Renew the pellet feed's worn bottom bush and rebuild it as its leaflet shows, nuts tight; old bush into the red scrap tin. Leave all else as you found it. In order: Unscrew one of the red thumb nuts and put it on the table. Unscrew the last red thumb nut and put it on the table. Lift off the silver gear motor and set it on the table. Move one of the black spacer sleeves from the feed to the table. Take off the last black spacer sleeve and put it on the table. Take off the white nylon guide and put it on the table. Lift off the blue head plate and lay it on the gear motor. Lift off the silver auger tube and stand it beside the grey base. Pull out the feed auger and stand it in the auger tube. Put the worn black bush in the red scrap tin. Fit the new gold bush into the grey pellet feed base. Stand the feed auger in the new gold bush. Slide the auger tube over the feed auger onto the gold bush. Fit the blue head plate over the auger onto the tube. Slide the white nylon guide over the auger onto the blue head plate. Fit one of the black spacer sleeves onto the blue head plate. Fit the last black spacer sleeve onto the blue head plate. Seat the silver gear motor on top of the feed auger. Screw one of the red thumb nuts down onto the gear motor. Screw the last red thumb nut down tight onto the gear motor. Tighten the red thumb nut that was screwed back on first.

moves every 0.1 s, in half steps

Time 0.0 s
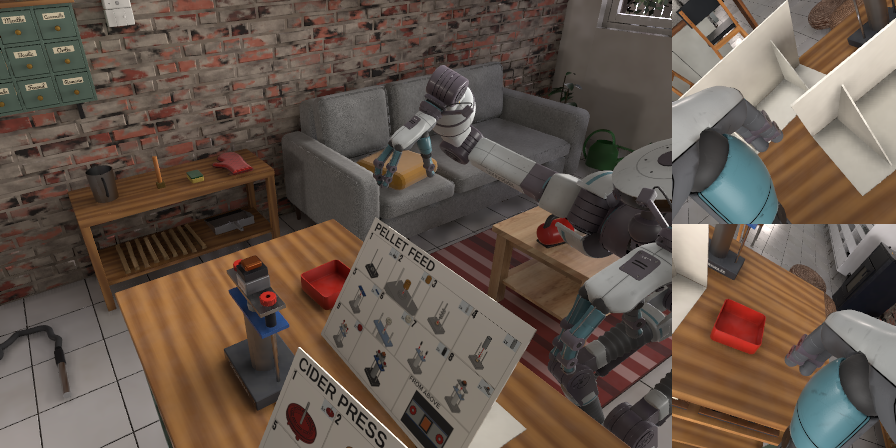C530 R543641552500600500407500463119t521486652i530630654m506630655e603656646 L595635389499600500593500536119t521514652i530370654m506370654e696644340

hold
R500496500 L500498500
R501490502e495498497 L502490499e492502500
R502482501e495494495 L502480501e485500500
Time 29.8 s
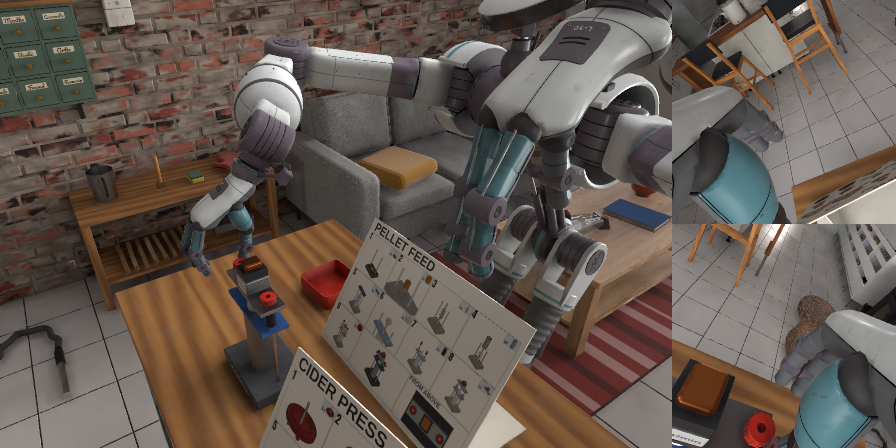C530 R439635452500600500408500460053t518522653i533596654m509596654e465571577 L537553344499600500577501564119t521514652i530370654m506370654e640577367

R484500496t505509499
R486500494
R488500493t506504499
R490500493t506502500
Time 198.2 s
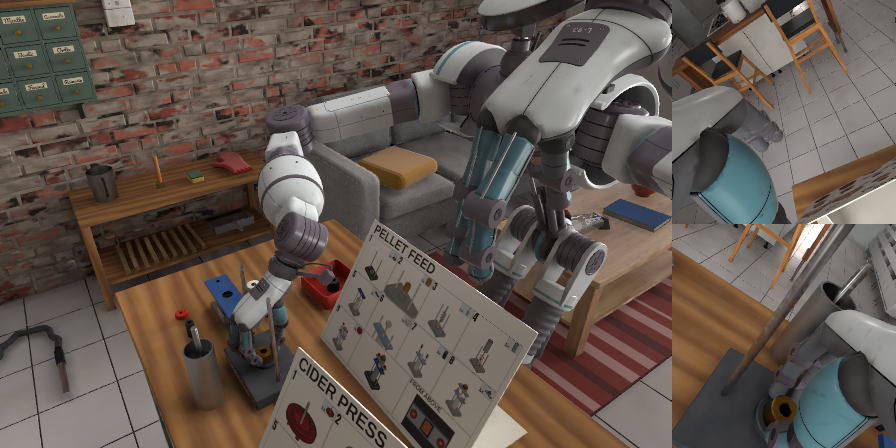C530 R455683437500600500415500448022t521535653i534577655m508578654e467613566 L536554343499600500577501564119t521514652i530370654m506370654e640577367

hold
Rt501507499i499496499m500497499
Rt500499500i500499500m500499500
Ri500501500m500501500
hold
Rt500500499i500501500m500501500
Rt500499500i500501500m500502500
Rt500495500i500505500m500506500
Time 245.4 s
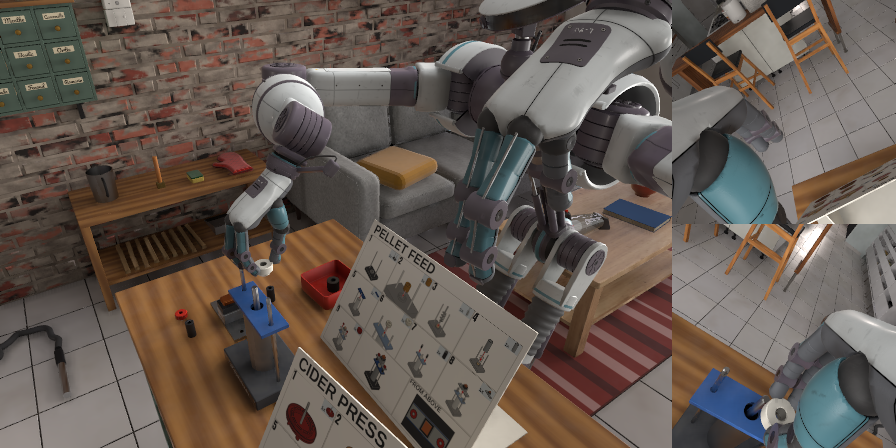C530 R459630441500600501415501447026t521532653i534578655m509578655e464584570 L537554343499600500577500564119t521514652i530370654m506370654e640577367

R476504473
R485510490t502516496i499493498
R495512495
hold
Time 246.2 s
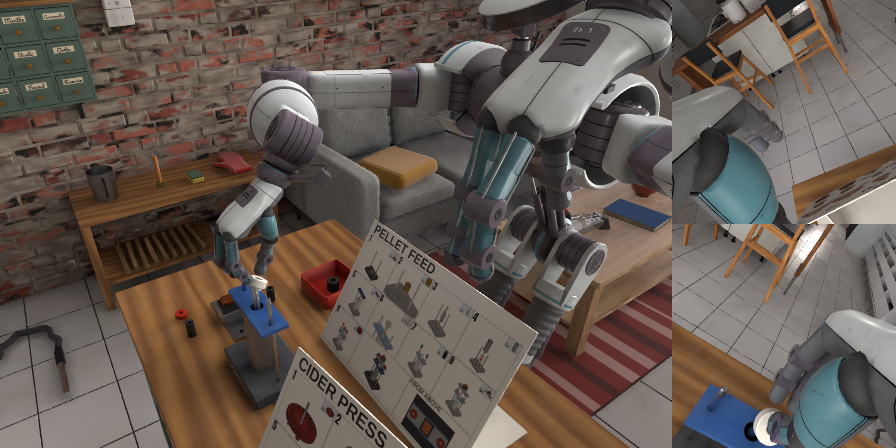C530 R455632437500600500415500447006t523546650i533571653m509572653e465585567 L537554343499600500577501564119t521514652i530370654m506370654e640577367

Ri500497499m500497499
Rt498491503i501502501m500501502
Rt499494504i501501502m500500503
Rt499497503m500499502
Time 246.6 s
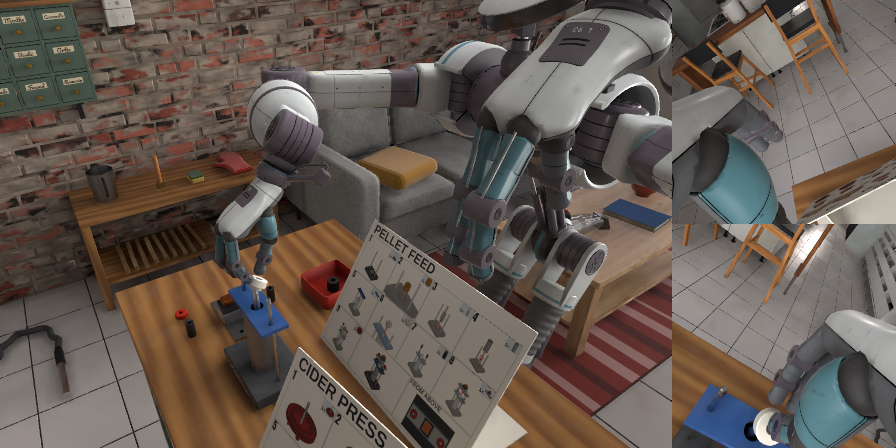C530 R455632437500600500415500447009t521542652i534571654m509571654e465585567 L537554343499600500577501564119t521514652i530370654m506370654e640577367

R496506499t500503501i500497501m500496501
R494508500t500506500i500495500m500495500
Rt500506500i500494500m500495500
Rt500506500
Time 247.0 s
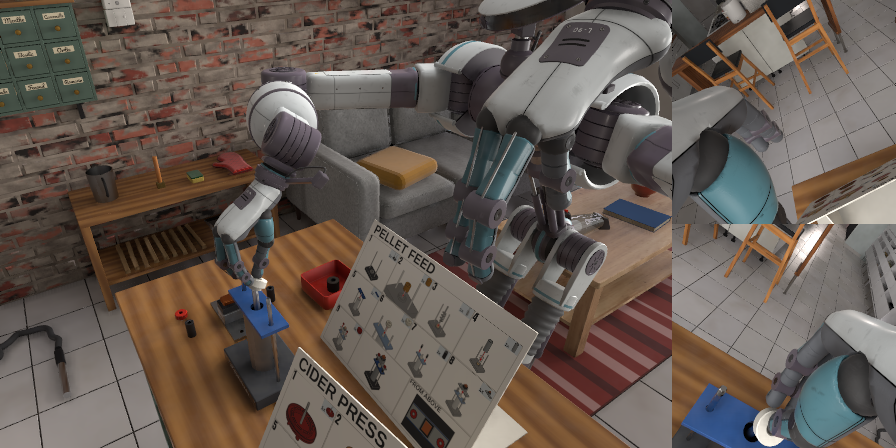C530 R455633437500600500415500447000t521547654i534567655m509566655e465586567 L537554343499600500577501564119t521514652i530370654m506370654e640577367

Rt500502499i500499499m500499499
R500500500t500504498i499498499m500498498
R497500497t500504498i499498499m500497498
R496500495t500504499
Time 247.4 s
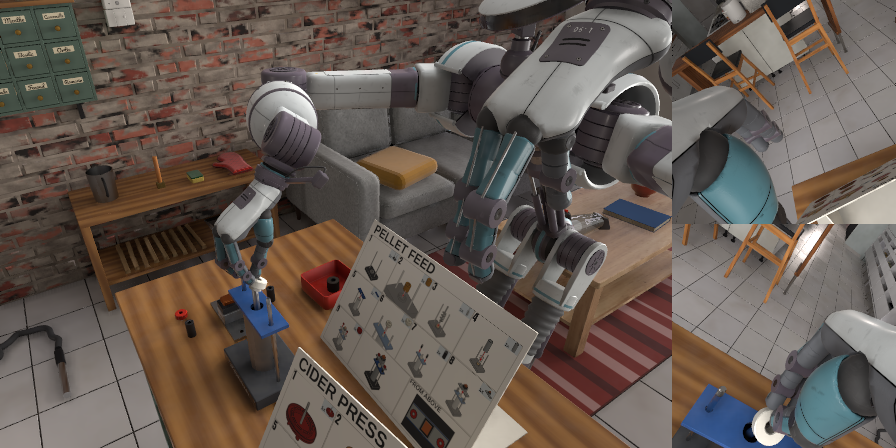C530 R454633437500600500415500447000t522550652i533564654m509565654e465586567 L537554343499600500577501564119t521514652i530370654m506370654e640577367

R496500495
R496498495
R496498495t500504499
R496500495i500498499m500498499
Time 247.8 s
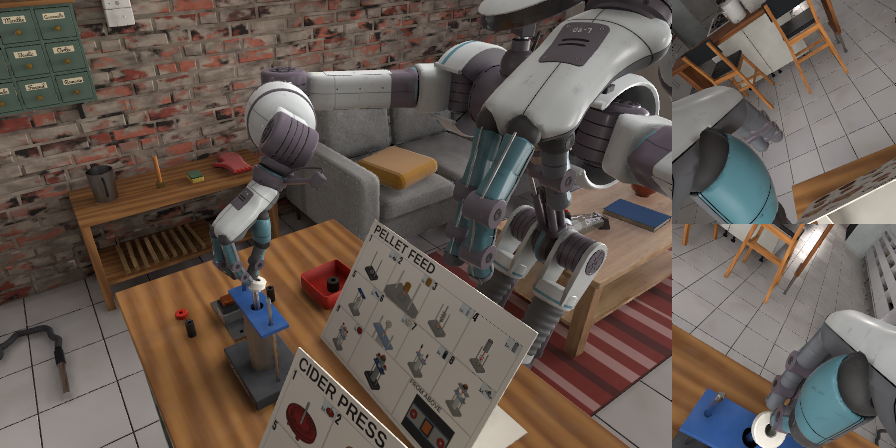C530 R454633436500600500415500447000t521551653i533564654m509564654e465586566 L537554343499600500577501564119t521514652i530370654m506370654e640577367

R495502495t501506498i499497499m500497499
R495504495t501507498i499496499m499496499
R495504495t501508497m499496498
R497506497t501510497i499495498m499495498
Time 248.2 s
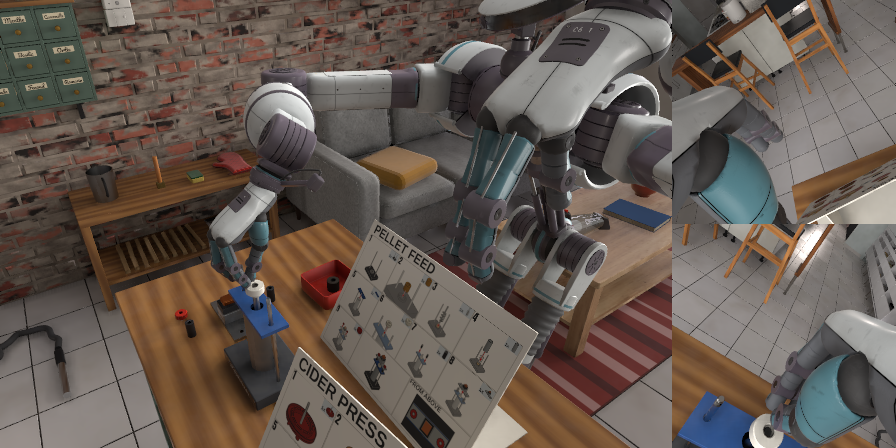C530 R453633435500600500415500447000t521551652i533564654m509563654e465586565 L537554343499600500577501564119t521514652i530370654m506370654e640577367

Rt501511496i499494498
Rt501505498i500497499m500498499
Rt501500500i500499500m501500500
Rt500501500
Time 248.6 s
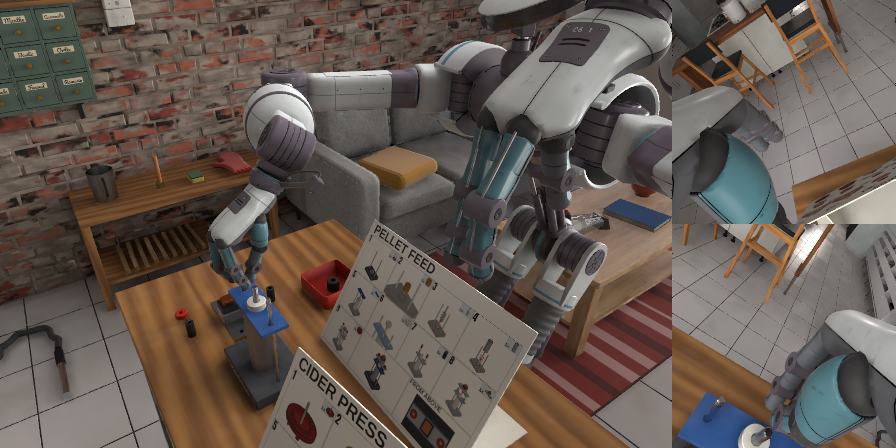C530 R452634435500600500415500447000t522550653i534563654m509563654e465586565 L537554343499600500577501564119t521514652i530370654m506370654e640577367

R503498503t500499500i500501500m500501500
R510498507t500493501i501509501m500509501
R521496515t500484501i501516502m500518501
R537496527t500481500i500520500m500521500
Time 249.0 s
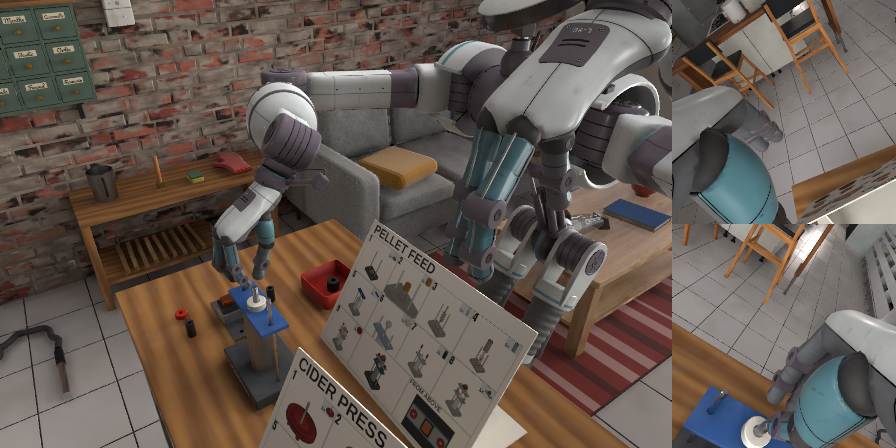C530 R455633437500600500415500447015t522540654i535575656m509576655e465586566 L536554343499600500577500564119t521514652i530370654m506370654e640577367

R550498544
R557506563i499508499
R554518581
R542534592
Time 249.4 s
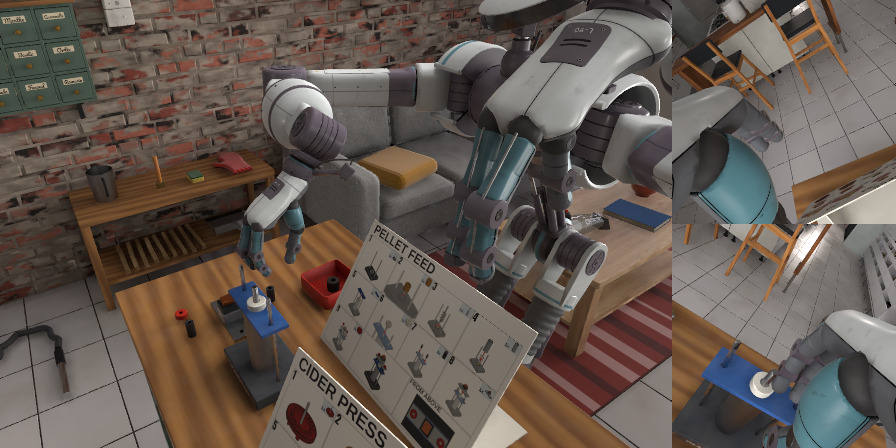C530 R467636451499600499415499447036t522530653i534586655m509586654e464587576 L537554343499600500577501564119t521514652i530370654m506370654e640577367

R526550599
R507562598
R491568594
R479570589
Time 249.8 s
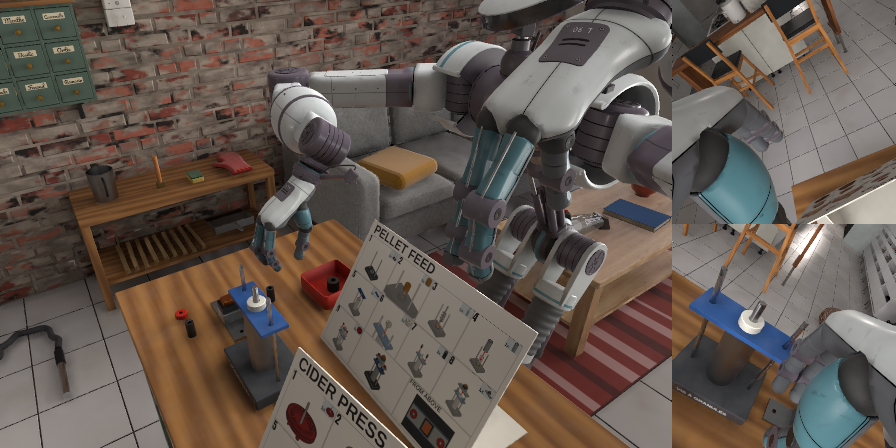C530 R468648471499600500415499447036t522530653i534586655m509587654e465593596 L536554343499600500577501564119t521514652i530370654m506370654e640577367

R472576585
R464578579e522528587
R458576574500502500500e524524578
R455572569
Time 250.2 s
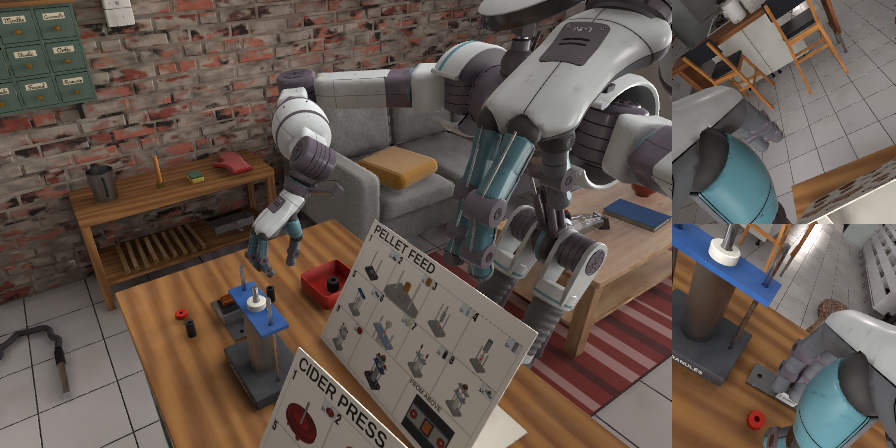C530 R460664487500600500415500447036t522530653i534586655m509587654e470600614 L537554343499600500577501564119t521514652i530370654m506370654e640577367

R457566560
R463556548
R472540533
R481526520
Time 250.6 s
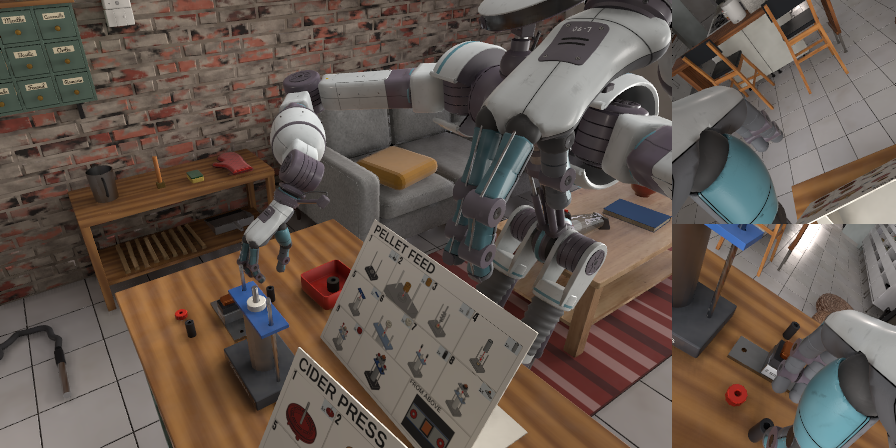C530 R453675496500600500415500447036t522530653i534586655m509587654e474604625 L536553344499600500577501564119t521514652i530370654m506370654e640577367

R489514511
hold
R498502501
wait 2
R502506499
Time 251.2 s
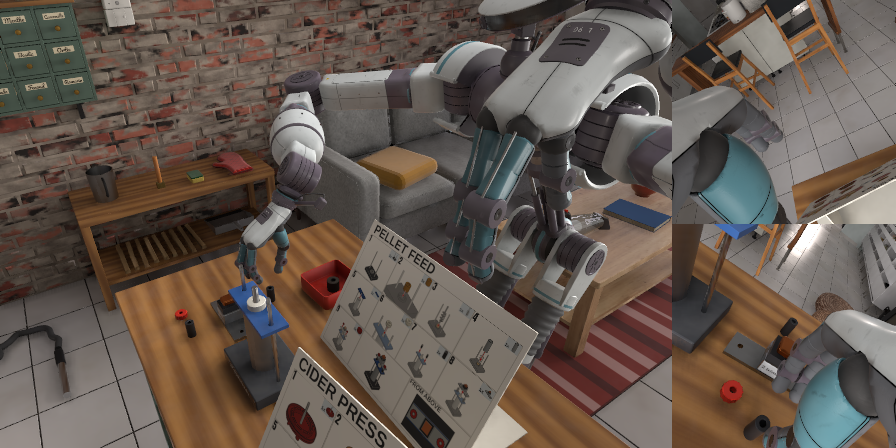C530 R452676497500600500415500447036t522530653i534586655m509587654e474604626 L537554343499600500577501564119t521514652i530370654m506370654e640577367

R502516499
R501534498
R499546498
R499548498
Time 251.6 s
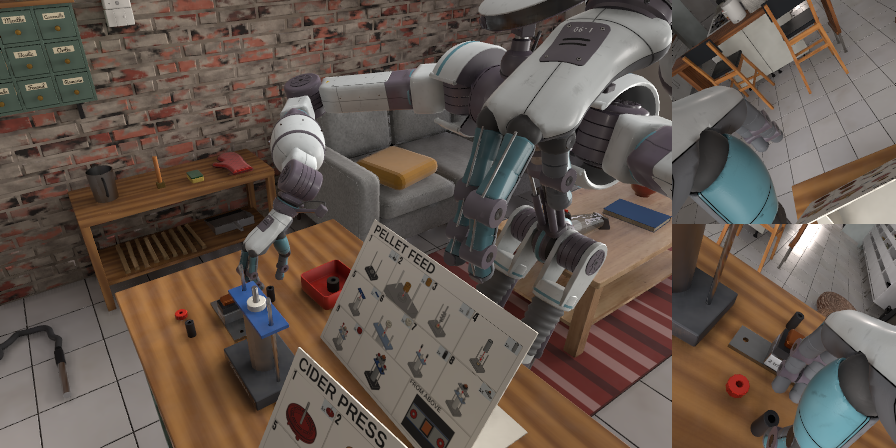C530 R452682497500600500415500447036t522530653i534586655m509587654e475607625 L537554343499600500577501564119t521514652i530370654m506370654e640577367

R498544501
R500532500e499506498
R502522499e499502496
R500508500e499502498
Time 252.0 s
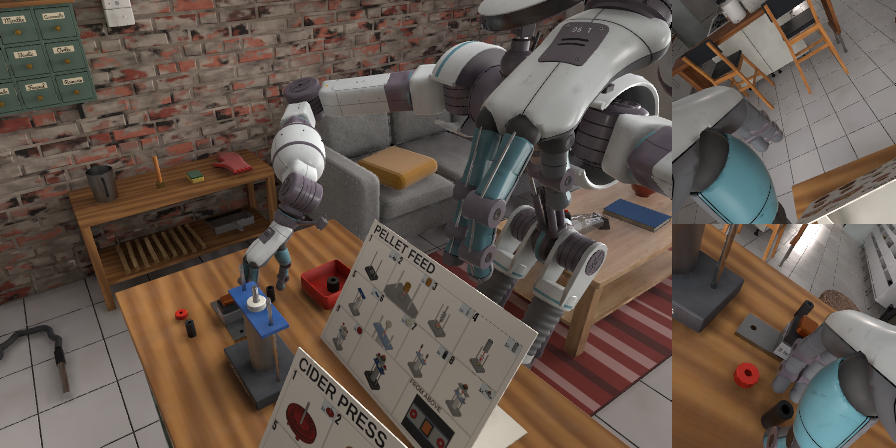C530 R452689497500600500415500447036t522530653i534586655m509587654e474610624 L536553343499600500577501564119t521514652i530370654m506370654e640577367

hold
hold
R500500500
Rt500501501i500498500m500499501
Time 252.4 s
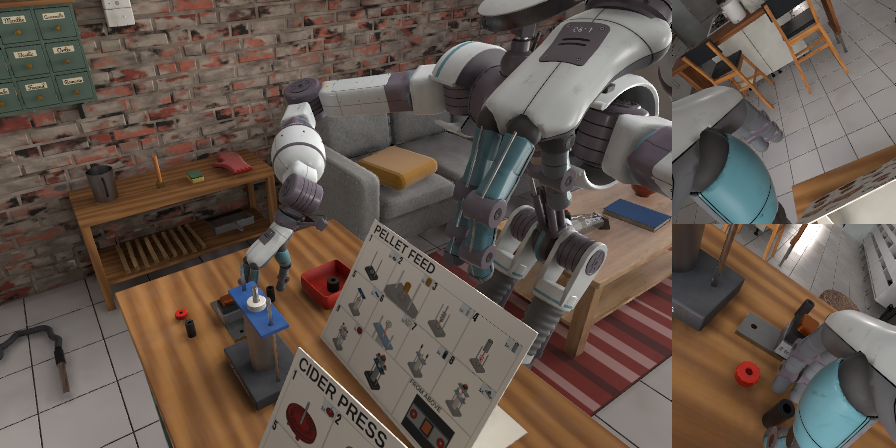C530 R452690497500600500415500447036t522530653i534586655m509587654e475610624 L537554343499600500577501564119t521514652i530370654m506370654e640577367

Rt500505501i500494500m500496501
Rt500505500m500495500
Rt500506500i500494500m500494500
Rt500505500i500494500m500494500
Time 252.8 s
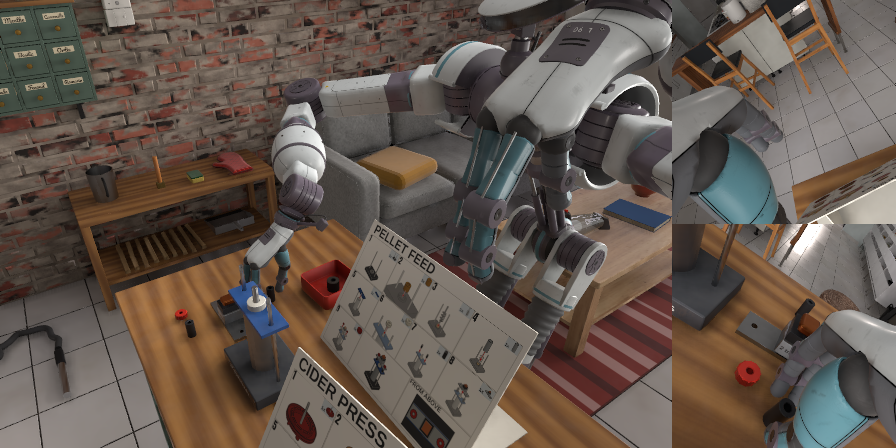C530 R452690497500600500415500447026t522535653i534580655m509582655e475610624 L537554343499600500577501564119t521514652i530370654m506370654e640577367

Rt500504500i500494500m500495500
Rt500505500i500494500m500494500
Rt499505500i500494500m500494500
Rt499505500i500494500m500494500
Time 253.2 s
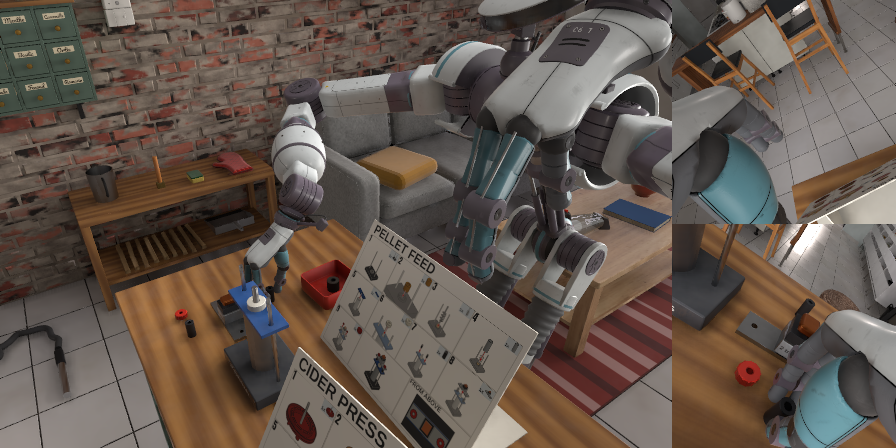C530 R452690497500600500415500447013t522540654i534573655m509574655e475610624 L537554343499600500577501564119t521514652i530370654m506370654e640577367

Rt500500499i500499499m500494499
Rt501505499i499497499m500498499
Rt501511497i499495498m500497498
Rt501516496i499493498m499496498
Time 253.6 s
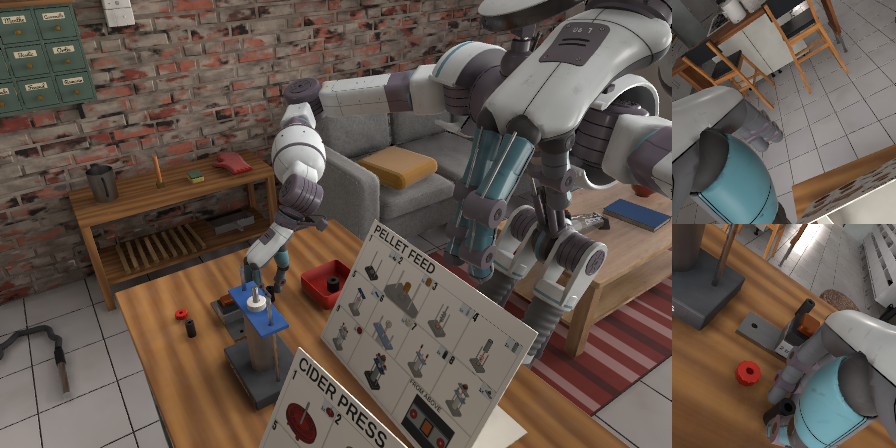C530 R452690497500600500415500447011t521540654i534572655m509572655e475610624 L537554343499600500577501564119t521514652i530370654m506370654e640577367

Rt501512497i499494498
R500498500
R500492500i499493498
R500482500
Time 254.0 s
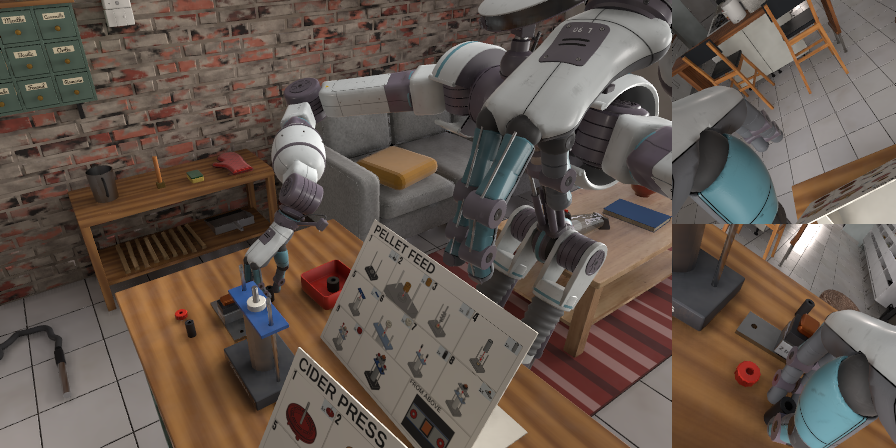C530 R452689497500600500415500447009t521542653i534572655m509572655e475610624 L537554343499600500577501564119t521514652i530370654m506370654e640577367

R500466500t502511497
R500448500t502512497m500496498
R501428496t502512496
R501414489i498493497
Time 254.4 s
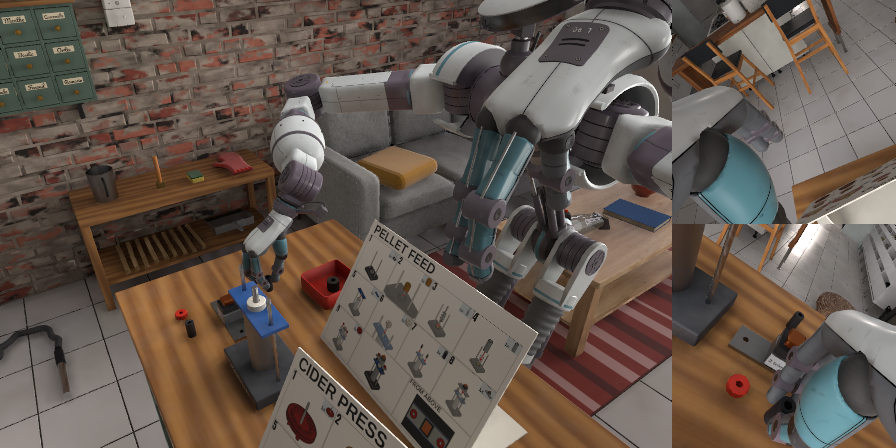C530 R452679496500600500415499447009t521542653i535571655m509571654e474606625 L536554343499600500577501564119t521514652i530370654m506370654e640577367

R503406474t502513496i498492497m500495498e488456479
R507404459
R509408442t502514496i498491497m500494497
R512418432
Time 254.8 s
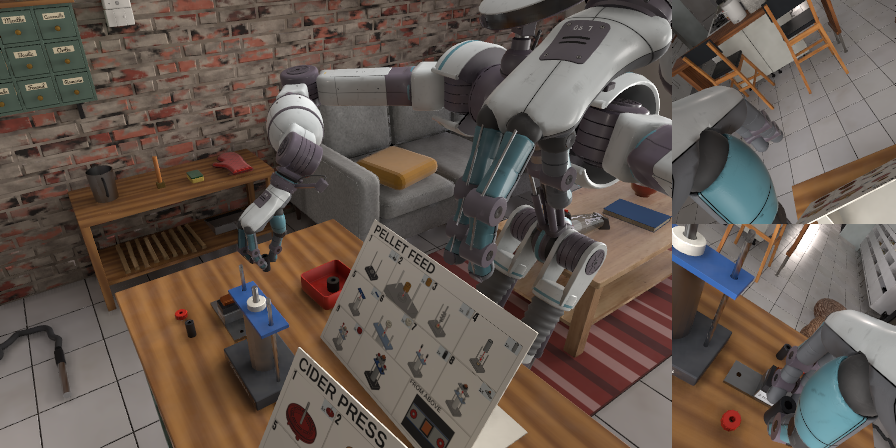C530 R453660489500600499415499447009t521542653i535571655m509571654e471598619 L537553344499600500577501564119t521514652i530370654m506370654e640577367

R512420424
R513424422
R514428417
R514434415e482462407
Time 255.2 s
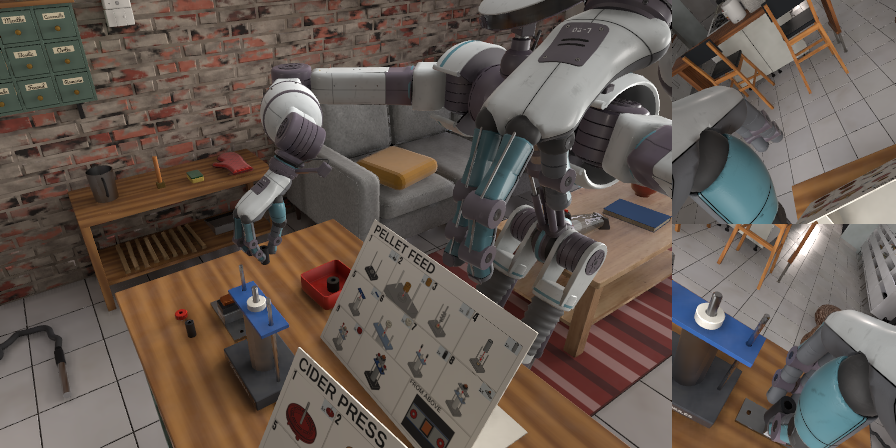C530 R456644472500600500415500447008t521542653i535571655m509571654e466592602 L536554343499600500577500564119t521514652i530370654m506370654e640577367

R515438411e486460406
R516440408
R515444404
R517450404
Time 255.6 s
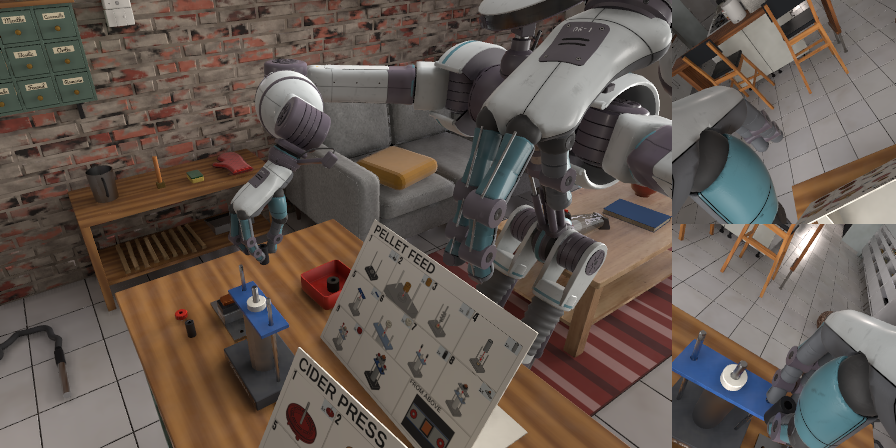C530 R459631453500600500415500447008t521542653i535571655m509571654e464584582 L537554343499600500577501564119t521514652i530370654m506370654e640577367

R517456404
R517460404
R516474410500498500500
R513486422
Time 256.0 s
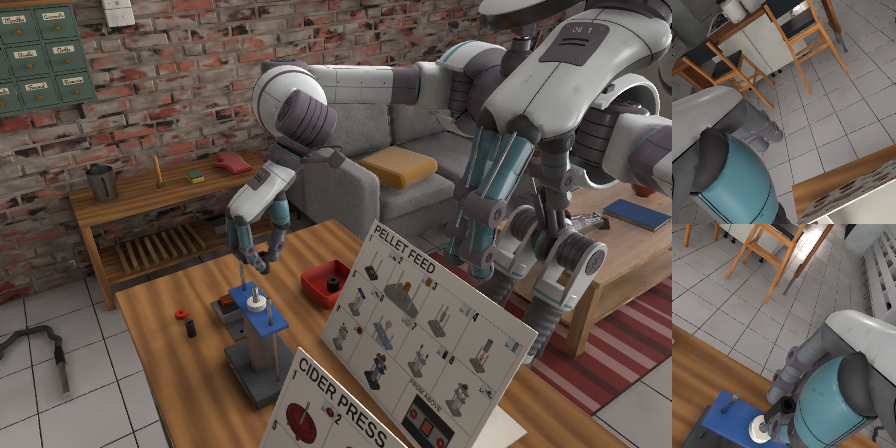C530 R462623433500600501415501447008t521542653i535571655m509571654e466579561 L537554343499600500577501564119t521514652i530370654m506370654e640577367

R509504442
R506518461
R503524481
R500520494
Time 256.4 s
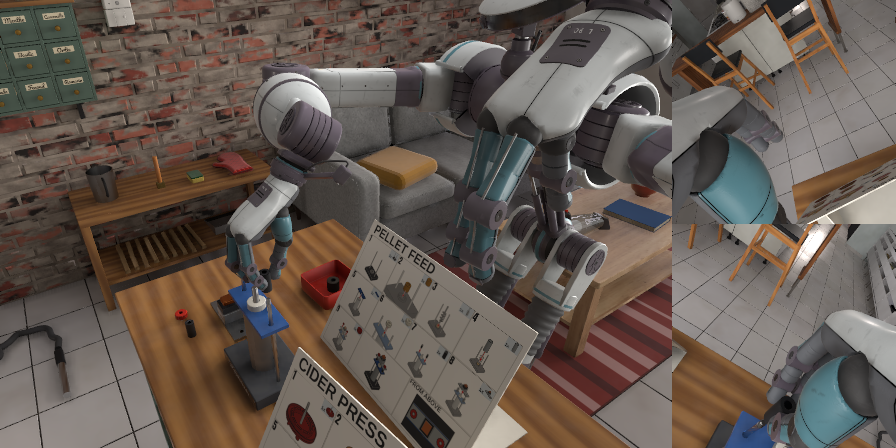C530 R464626424500600501415500447008t521542653i535571655m509571654e467580552 L537554343499600500577500564119t521514652i530370654m506370654e640577367

hold
R501504502498500501500
hold
hold
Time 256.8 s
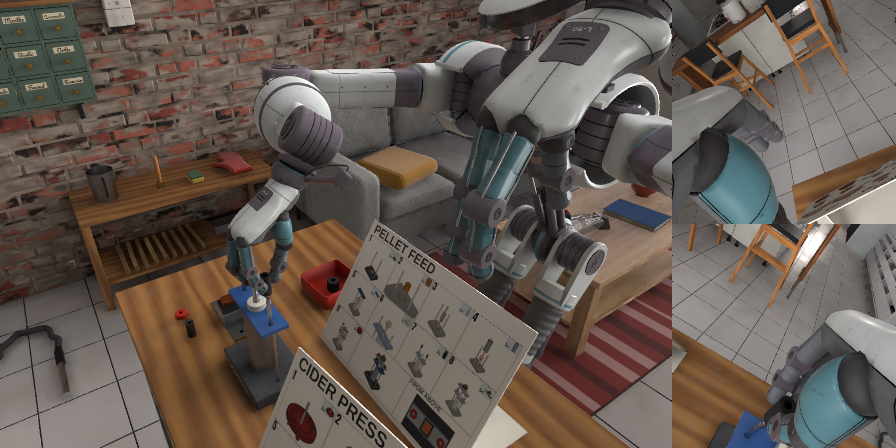C530 R464627424500600500415500447008t521542653i535571655m509571654e467581553 L537553343499600500577501564119t521514652i530370654m506370654e640577367

R501506502496500499500
R501510504494500500500
R501514504494502500500
R501514502i497490497m500495498
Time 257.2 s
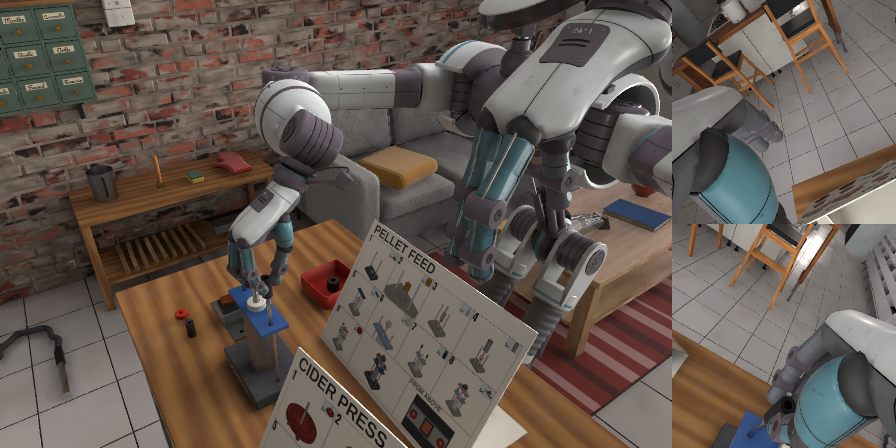C530 R464629424500600496415498447008t521542653i535571655m509571654e467583555 L537554343499600500577501564119t521514652i530370654m506370654e640577367

R502516499
R502514499
R500510500
hold
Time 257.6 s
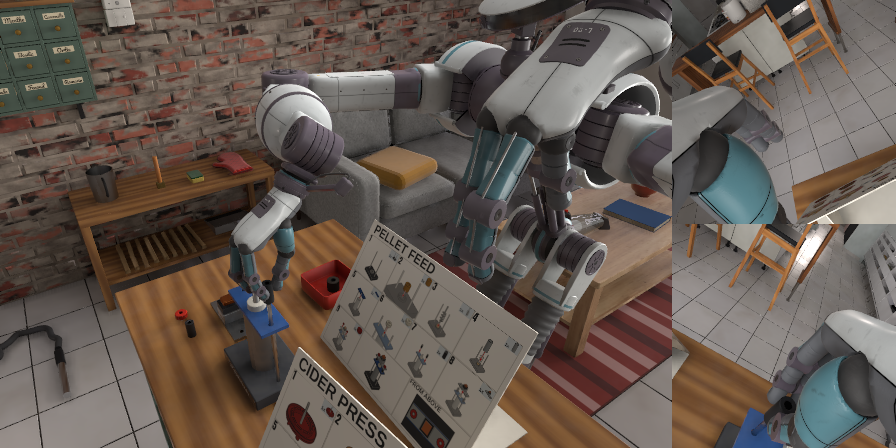C530 R464631424500600496415498447009t521542653i534571655m509571654e466585555 L537554343499600500577501564119t521514652i530370654m506370654e640577367

R500500500
hold
R500502500
R500508500
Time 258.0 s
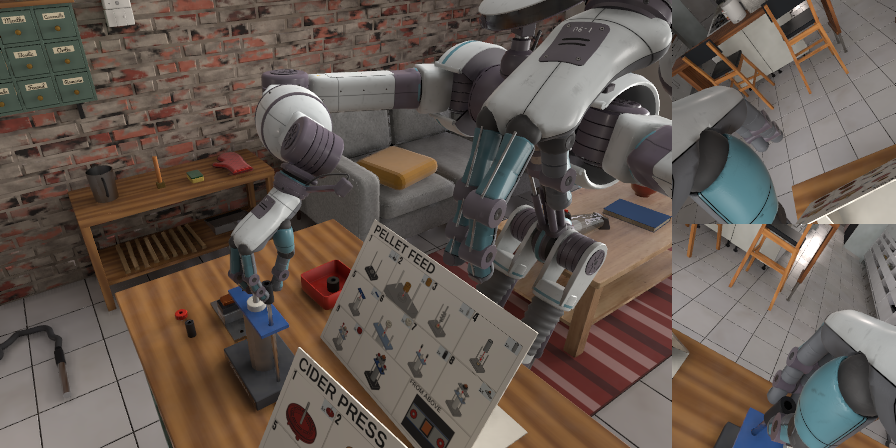C530 R464632424500600496415498447009t521542653i534571655m509571654e466585555 L537554343499600500577501564119t521514652i530370654m506370654e640577367

R500518500
R500530500
R500540500
R500538500
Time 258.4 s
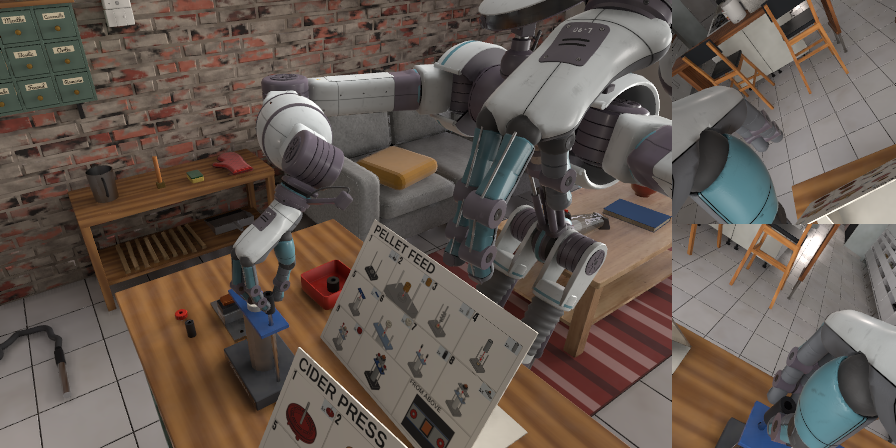C530 R464638424500600496415498447009t521542653i534571655m509571654e466588555 L536554343499600500577501564119t521514652i530370654m506370654e640577367

R500530500
R502524499
R502522499
R500518500
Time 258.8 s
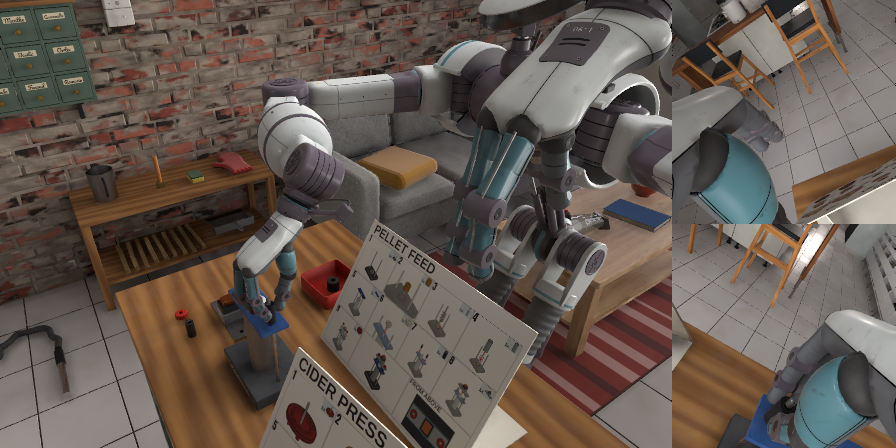C530 R464643424500600496415498447009t521542653i534571655m509571654e466591555 L537554343499600500577501564119t521514652i530370654m506370654e640577367

R500514500
R500508500
hold
hold
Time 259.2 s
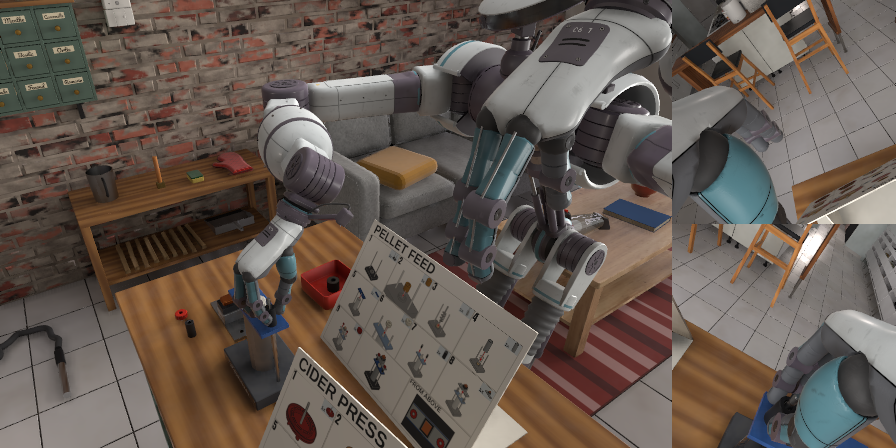C530 R464645424500600496415498447009t521542653i534571655m509571654e466592555 L537554343499600500577501564119t521514652i530370654m506370654e640577367

Rt502511497i499492497m499497499
Rt501504499i500497499m500499499
Rt500499500i500501500m500501500
hold
Rt500499500i499501500m500501500
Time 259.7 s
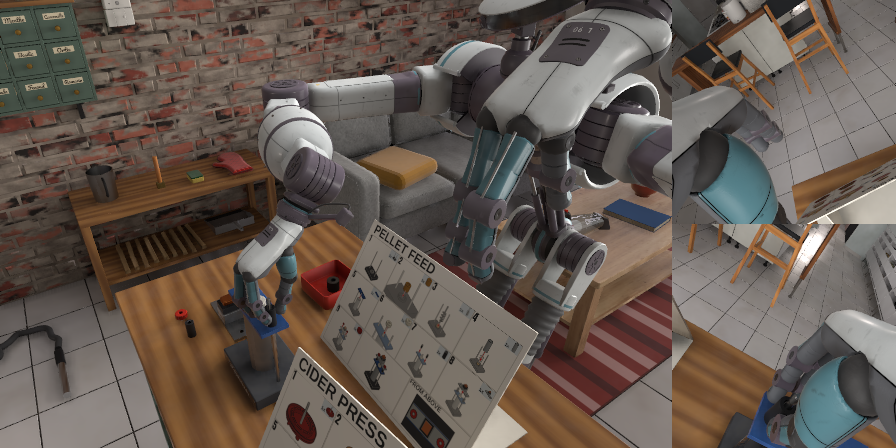C530 R464645424500600496415498447013t521540653i534574655m509573654e466592555 L537554343499600500577501564119t521514652i530370654m506370654e640577367

Ri499501500m500501500
Rt500497500i499503500m500503500
Rt500493500i500508499m500508500
Rt500490500i500512499m500512500
Rt500491500i500511499m500511500
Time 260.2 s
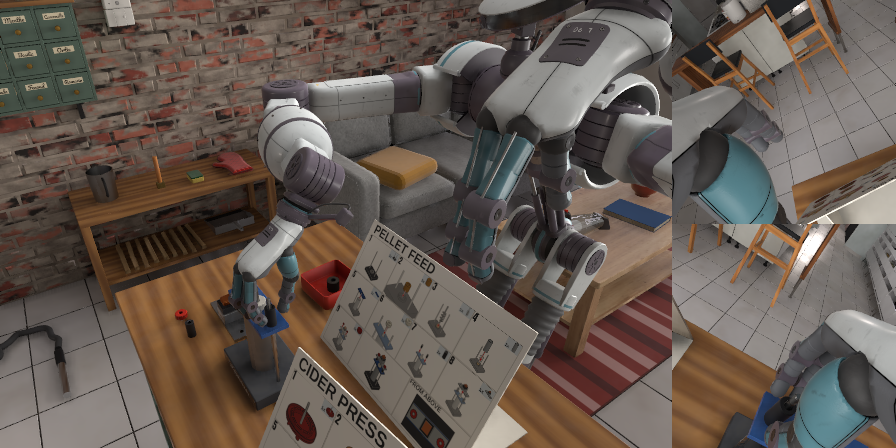C530 R464645424500600496415498447030t521532653i533583655m509583654e466592555 L537554343499600500577501564119t521514652i530370654m506370654e640577367

Rt500496500i500506500m500506500
Ri500501500
hold
R500492500
R500482500
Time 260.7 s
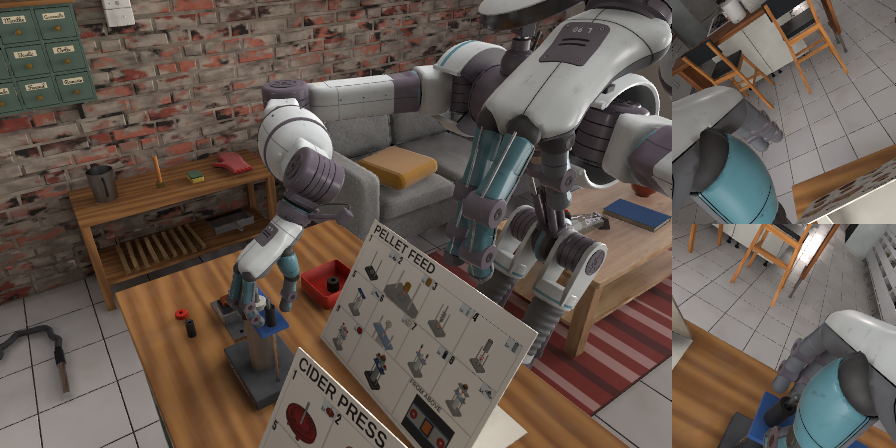C530 R464644424500600496415498447036t521529653i533586654m509586654e466591555 L537554343499600500577501564119t521514652i530370654m506370654e640577367

R499464502
R491450507
R469446523502500499500
R443454543
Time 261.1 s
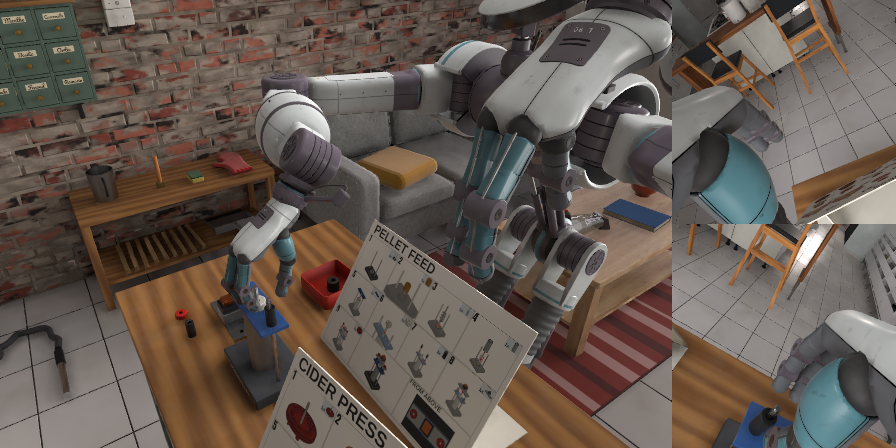C530 R462635426500600496415498447036t521529653i533586654m509586654e466587557 L537554343499600500577501564119t521514652i530370654m506370654e640577367

R421468559502500499500
R413484566
R409500569502500499500
R411508568
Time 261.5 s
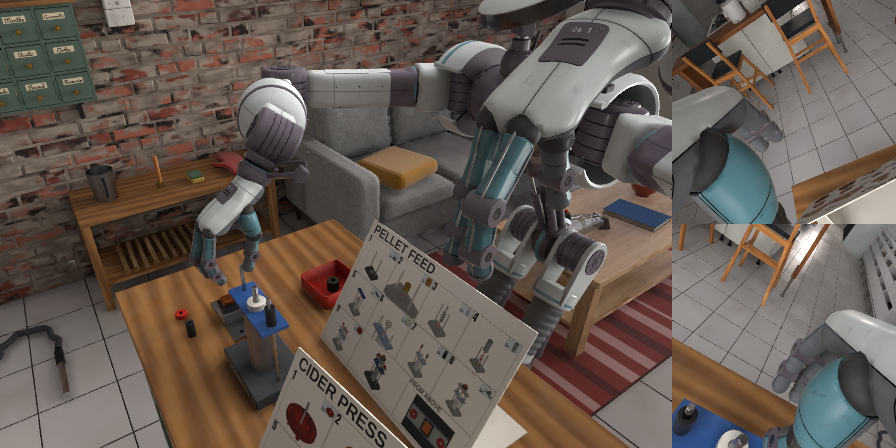C530 R445631439500600497415499447036t521529653i533586654m509586654e464585571 L536554344499600500577501564119t521514652i530370654m506370654e640577367

R411516568502500501500
R413524566
R414532565502500499500
R416542563
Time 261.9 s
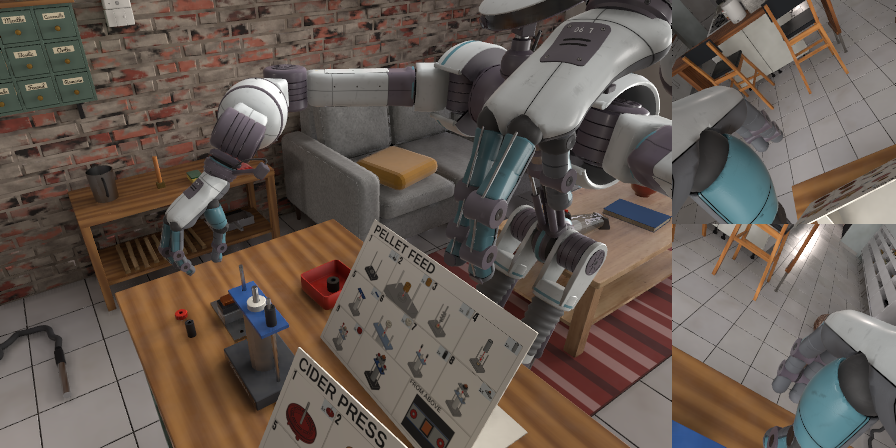C530 R426636453500600499415500447036t521529653i533586654m509586654e464588583 L537554343499600500577501564119t521514652i530370654m506370654e640577367

R423556559
R430570553502500501500
R443584543
R459596530
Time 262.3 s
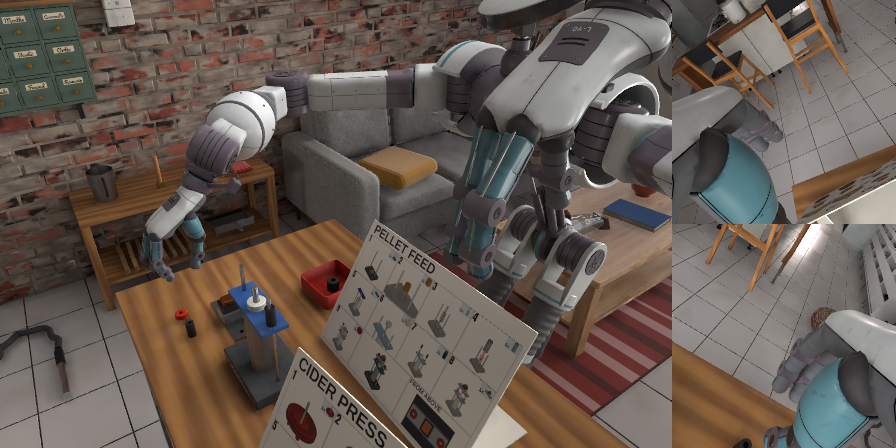C530 R412649465500600500415500447036t521530653i533586654m509586654e465595590 L536553344499600500577501564119t521514652i530370654m506370654e640577367

R476598519
R490592509e503536503
R499580502e502530499
R500566500e503528497
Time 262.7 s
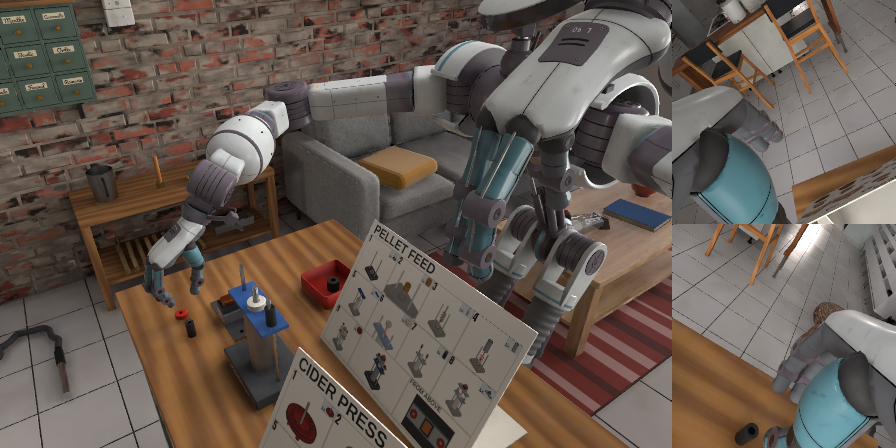C530 R408669467500600500415500447036t521530653i533586654m509586654e465603591 L536554343499600500577501564119t521514652i530370654m506370654e640577367

R502546499e501520498
R499526498
hold
R500502500
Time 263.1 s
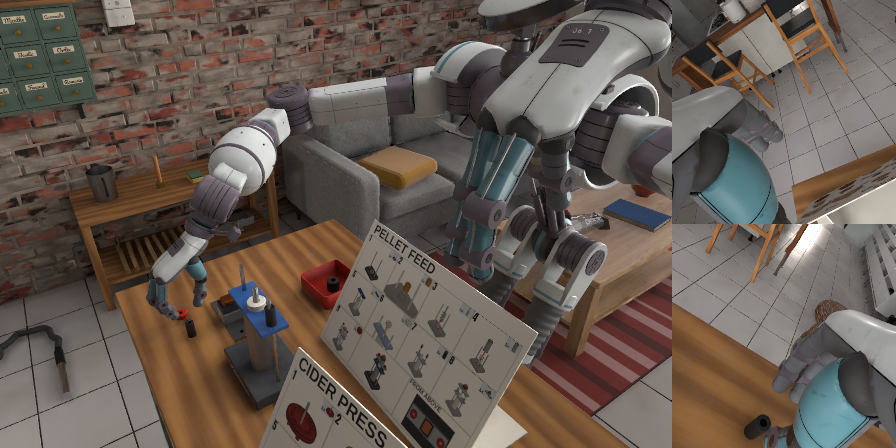C530 R408676467500600500415500447036t521530653i533586654m509586654e465606591 L537554343499600500577501564119t521514652i530370654m506370654e640577367

hold
hold
R500506500
R499516498
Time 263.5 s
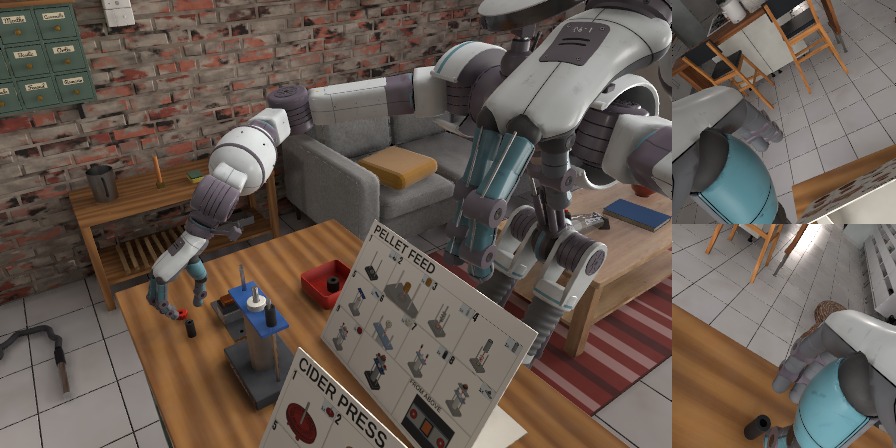C530 R408676467500600500415500447036t521530653i533586654m509586654e465606591 L537553343499600500577501564119t521514652i530370654m506370654e640577367

R501534498
R502546499
R502548499
R502544499
